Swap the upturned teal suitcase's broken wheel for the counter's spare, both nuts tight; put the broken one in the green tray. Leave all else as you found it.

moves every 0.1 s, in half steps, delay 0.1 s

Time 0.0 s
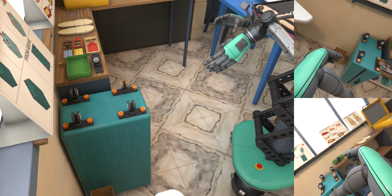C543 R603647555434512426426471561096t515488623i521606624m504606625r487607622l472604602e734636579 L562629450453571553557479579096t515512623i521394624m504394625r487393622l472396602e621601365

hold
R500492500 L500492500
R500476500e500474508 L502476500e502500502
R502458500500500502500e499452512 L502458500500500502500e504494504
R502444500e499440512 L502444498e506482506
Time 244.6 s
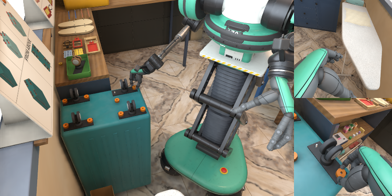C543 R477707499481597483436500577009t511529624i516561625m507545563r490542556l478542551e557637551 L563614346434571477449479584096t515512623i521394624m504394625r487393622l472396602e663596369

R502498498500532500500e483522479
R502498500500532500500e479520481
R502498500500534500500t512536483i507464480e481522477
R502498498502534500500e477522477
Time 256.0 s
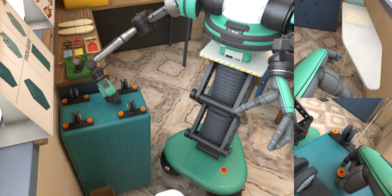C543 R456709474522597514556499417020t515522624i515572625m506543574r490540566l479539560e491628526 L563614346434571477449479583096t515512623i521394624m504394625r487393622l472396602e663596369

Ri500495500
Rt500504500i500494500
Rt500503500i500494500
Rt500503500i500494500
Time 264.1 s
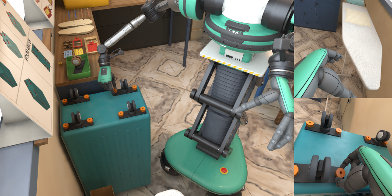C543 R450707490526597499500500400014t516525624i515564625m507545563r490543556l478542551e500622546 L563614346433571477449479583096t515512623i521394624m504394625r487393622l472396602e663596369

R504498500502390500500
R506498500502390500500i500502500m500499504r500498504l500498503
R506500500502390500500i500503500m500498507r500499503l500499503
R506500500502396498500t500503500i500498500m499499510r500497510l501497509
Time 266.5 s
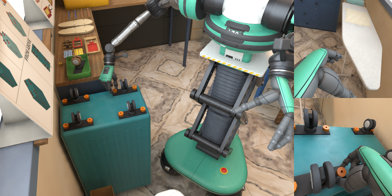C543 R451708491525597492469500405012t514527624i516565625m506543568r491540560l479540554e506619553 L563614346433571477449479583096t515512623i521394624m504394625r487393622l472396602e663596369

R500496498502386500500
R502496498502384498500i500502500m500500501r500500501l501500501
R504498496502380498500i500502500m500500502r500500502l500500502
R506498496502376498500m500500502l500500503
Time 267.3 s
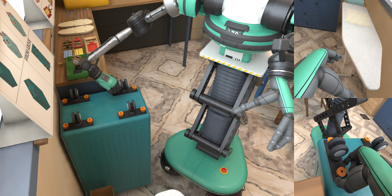C543 R450707490509597523594500465013t515526624i515567625m506543573r490540565l479539559e486626520 L563614345434571477449479583096t515512623i521394624m504394625r487393622l472396602e663596369

Rt500503501i500495500
Rt500499500i500499499
Rt501504499i501494498r500500499
Rt501510497i502489497m500500497r500500497l501500497
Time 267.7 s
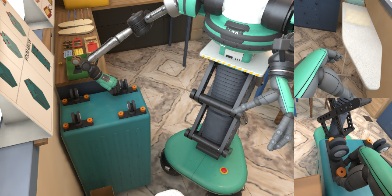C543 R451707491509597524594500467011t515528624i515565625m506543574r490540566l478539559e486626520 L563614346434571477449479583096t515512623i521394624m504394625r487393622l472396602e663596369

Rt501514496i502486496
Ri502487496m500500497r500500497
R500500502i502486496m500500497r500500497l501501498
Rt501513497m500500497l501501498
Rm500500497r500500497l500500498
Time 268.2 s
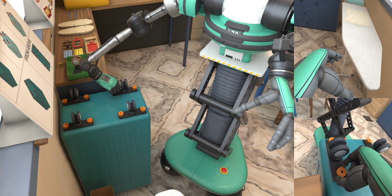C543 R451707491509597524594500467009t515529624i515563625m507544570r490540562l479539556e486626519 L563614346434571477449479583096t515512623i521394624m504394625r487393622l472396602e663596369

Rm500500497r500501497l500500498
hold
Rm500500497r500501497l500501498
R498500502500530500500
R498500504500578500500
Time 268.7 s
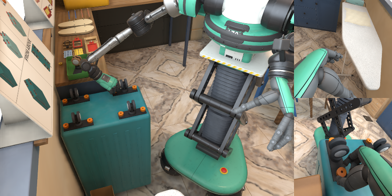C543 R451707491509597524594500467009t515529624i515563625m507544566r490541558l478540553e486626520 L563614346434571477449479583096t515512623i521394624m504394625r487393622l472396602e663596369

R496502504500612500500t502513496m500501498r500501499l500501498
R494502504498622500500
R494500504498622502500
R496500506498620502500t504513497r500501499e561476608
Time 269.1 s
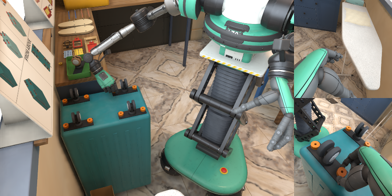C543 R451707491522596515555500416009t513530624i515563625m507545563r490542557l478542551e491625532 L563614346433571477449479584096t515512623i521394624m504394625r487393622l472396602e663596369

R498500506498618502500
R498502506498622502500
R500500506498608500500t501508498i501492498
R500498504496564500500t499502500i500499500e542482540
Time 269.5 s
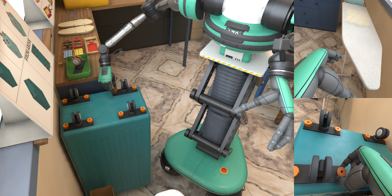C543 R451708491525597494476501403009t515530624i515563625m507545563r490542556l478542551e505620552 L563614346433571477449479584096t515512623i521394624m504394625r487393622l472396602e663596369

R498500502498506502500t499499500i500501500
R498502498500440502500t500498500i500501500
R498502494502398500500t500498499i500501499
R498498494500384498500t500497500i500501500
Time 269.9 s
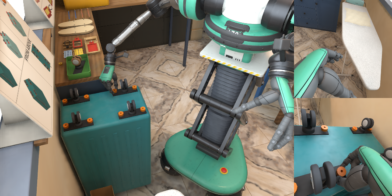C543 R451708491524597491465500406012t514529624i515567626m507545563r490542556l478542550e507619554 L563614346433571477449479584096t515512623i521394624m504394625r487393622l472396602e663596369

R498496496502386500500t499496500i500503500
R502496498502386500500t500497500i500503500m500500501r500499501l500500501
R504498498502386500500m500499505r500500503l500500503
R506498496502380498500m500500506r500499504l500499503
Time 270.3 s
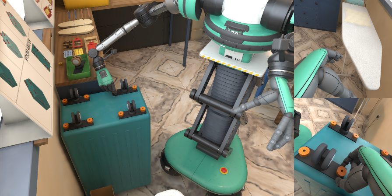C543 R450708491523597511543500410017t514524624i515569626m507545563r490542556l478542551e492624536 L563614346434571477449479583096t515512623i521394624m504394625r487393622l472396602e663596369

R504498496502378498500t501501501i500498500m499499510r500498509l501497508
R502498496502412498500t501504501i500495500
R502498498502460500500l501499505
Rt500506500i500495500
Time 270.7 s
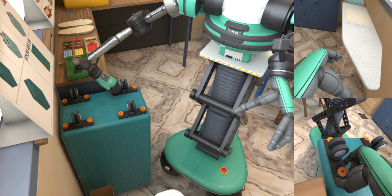C543 R450707491510597523593499464015t515525625i515568626m506543573r490540564l479539558e486626520 L563614345434571477449479583096t515512623i521394624m504394625r487393622l472396602e663596369

Rt500506500i500500499
R500500500502502500500
R500500500502506500500t501504498i501493498
R500500500500542500500t501509497i501487498m500500497r500501498l500500498
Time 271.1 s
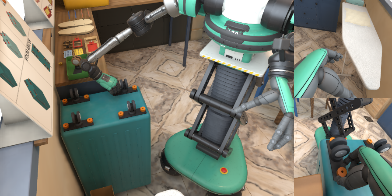C543 R450707491509597524595500468010t515530625i515567625m506543574r490540566l479539560e486626519 L563614346434571477449479584096t515512623i521394624m504394625r487393622l472396602e663596369

R498500502498586500500t502514495i502483496r500500497
R496500504498614500500i502486496m500500497l501500497e527488579
R494500504498618500500t503515496i502486496m500500497r500500497
R494500504498616502500m500500497r500500497l501501497
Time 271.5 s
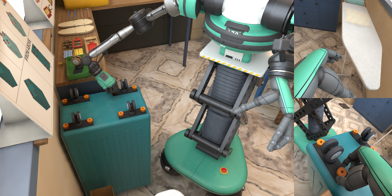C543 R451708491519596518568500427008t514530624i516564625m506543571r490540564l479539557e489625528 L563614345433571477449479584096t515512623i521394624m504394625r487393622l472396602e663596369

R496500504498614502500m500500497r500500497
R498500504498616502500m500500497r500500497l500500498
R498500506498620500500m500500497r500500497l500500498
R498498506498606500500t501509498i501491498m500500499r500500499l500500499e567470571
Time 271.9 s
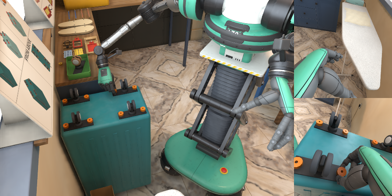C543 R451708491526597499496500400008t515530624i516564625m506544568r491540560l479540554e500620548 L563614346433571477449479584096t515512623i521394624m504394625r487393622l472396602e663596369

R498498504498564502500t500502500i500499500m500500501r500500501l500500501
R498500500500506502500t500499500i500501500m500500502
R496502498500440500500t500498500i500501500
R498502496502398500500t500498500i500502500
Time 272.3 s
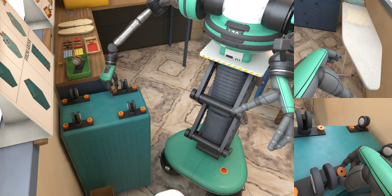C543 R451707491523597487452500412010t515529625i516566626m506543567r491540560l479540554e508617556 L563614346433571477449479583096t515512623i521394624m504394625r487393622l472396602e663596369

R498498494500384500500t500497500
R500496496502386500500t500496499i500504499m500500502r500500502l500500502
R502496498502384498500
R504498498502380498500t500498500i499502500m500500502l500500503
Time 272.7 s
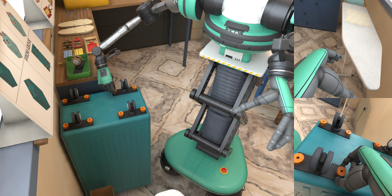C543 R450708491525597506524500403014t515526624i516568626m506544569r491540561l479540555e495622541 L563614346434571477449479583096t515512623i521394624m504394625r487393622l472396602e663596369

R506498496502376498500m500500502r500500502
R506498496502378500500t500502500m500500504r499500504l500499503
R502496498502416500500t500505500i500494500
Ri500493500
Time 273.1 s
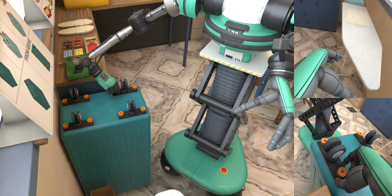C543 R451708491512597522588500453018t515524624i515570626m506543572r490540564l479539558e487625522 L563614346434571477449479583096t515512623i521394624m504394625r487393622l472396602e663596369

Rt500504500i500493499
Rt500504500i500498499
hold
Rt500502500i501494499
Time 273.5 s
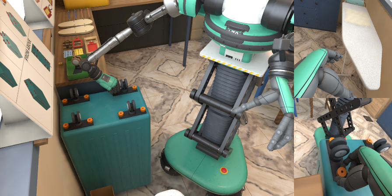C543 R450707491509597524594500467011t515529624i515566626m506543574r490540566l478539560e486626519 L563614346434571477449479583096t515512623i521394624m504394625r487393622l472396602e663596369

Rt501506498i502488497m500500498r500501498l501501498
R500500500500522500500t501512496i502483495m500500497r500500497
R498500502500568500500t501513496i502483495m500500497l501501497
R496500504500606500500i502485496m500500497r500500497
R494500504498618500500m500500497r500500497l501500498
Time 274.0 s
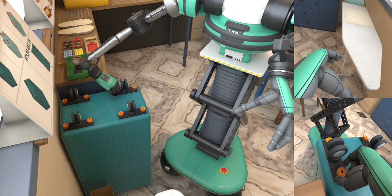C543 R451707491513596523586500449009t515530624i515564625m506544571r490540564l479540558e487626522 L563614345433571477449479583096t515512623i521394624m504394625r487393622l472396602e663596369

R494500504498616502500m500500497r500500497l500500498
R496500504498614502500m500500497r500500497l500500498e556472606
R496500504498614502500
R498500506498618502500t503513496m500500497r500501497l500501498
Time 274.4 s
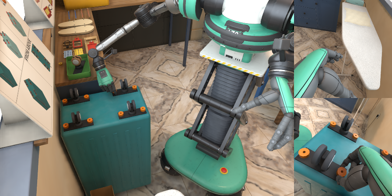C543 R451707491526596506523500403009t514530624i516564626m506544568r490540560l479540555e495623541 L563614346433571477449479584096t515512623i521394624m504394625r487393622l472396602e663596369

R498500506498618502500t502510497i501488496
R498498506498582502500t500504499i500496499m500500499r500500499l501500500
R498498502498530502500t499500500i500501500m500500502r500499502l500499501
R498502500500464500500t499499500i500501500
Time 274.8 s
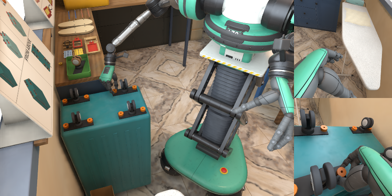C543 R451707491523596488452500412009t515530624i515564626m506544565r490540558l478541553e509618556 L563614346433571477449479583096t515512623i521394624m504394625r487393622l472396602e663596369

R498502496502410500500t499498500i500502500
R498500494500386500500t499497500i500501500
R498496496500384500500t500496500i501503500
R502496498502384498500t500497500i500503500
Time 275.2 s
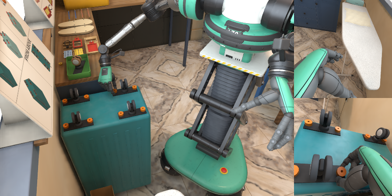C543 R450708491526597499497500400013t515527624i515567626m506544567r490539560l478540554e501621547 L563614346434571477449479583096t515512623i521394624m504394625r487393622l472396602e663596369

R504496498502382498500t500499500i500503500m500500501l501500501
R506498496502378498500m500500504r500500503l501499502
R506498496502374500500t501500500m500500505r500501504l501499504
R504498496502398500500t501505500i500494499m500500506r500501506l500500505
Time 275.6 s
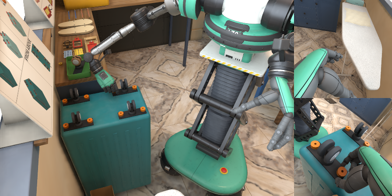C543 R451708491519597517571499429017t514525624i515570626m506544569r490539561l479539555e489625527 L563614346434571477449479583096t515512623i521394624m504394625r487393622l472396602e663596369

R502498498502446500500r500501504
Ri500494500
Rt500501500i500501500
Rt500504499i500496499m500500499r500500499l501500499
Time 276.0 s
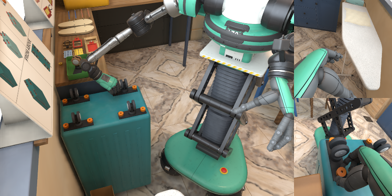C543 R450707491509597524595500468012t515528624i515566625m507544574r490540566l478539560e486626519 L563614345434571477449479583096t515512623i521394624m504394625r487393622l472396602e663596369

R500500502502502500500t500508498i501491497m500500497r500500497l501500497
R500500502502528500500t500505499i500494499
R498500502500574500500i501494499m500500497r500500497
R496500502498610500500t501505499m500500497r500500497l500500498
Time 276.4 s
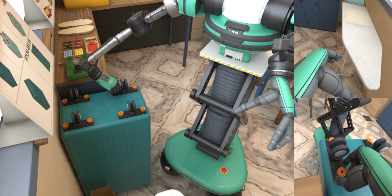C543 R451707491510596524592500462010t515529624i515565625m507544572r490540564l479539558e486626520 L563614345434571477449479583096t515512623i521394624m504394625r487393622l472396602e663596369

R494500504498622502500t502507498i501494498m500500497l500500498
R496500506498622502500t502509498i501492498m500500497r500500497l500500498
R496500504498618502500t502510497i501490497m500500497r500500497l501501498e561474608
R498500504498618500500t502511497i501488496m500500497l501501498
